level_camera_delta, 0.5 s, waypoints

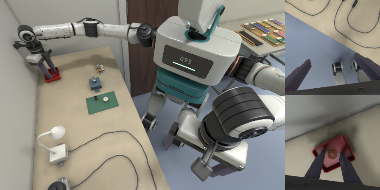R -526 633 635, 0 100 0, 14 0 99, 42. L 152 439 111, 0 100 0, -86 0 51, 128. Base. Camera 654, 3 79 61, 100 -4 0

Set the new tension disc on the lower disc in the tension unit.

R555451516500500500500 L500500500 B500500500
